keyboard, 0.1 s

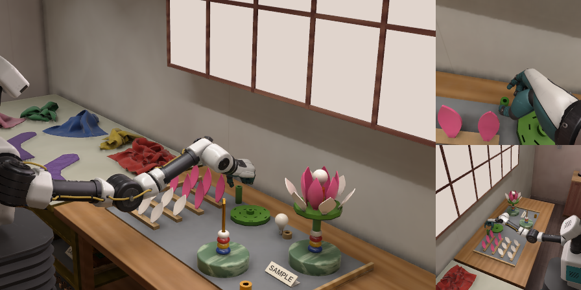R 84 825 1983, -3 86 51, 88 -21 42, 28, tips 15 17 124, 15 77 126, 6 43 74, -10 40 66, -21 39 59. Base. Camera 915, 0 33 94, 100 -1 0

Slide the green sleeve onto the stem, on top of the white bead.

> f5 x4 thumb -1 5 0 index 0 -5 0
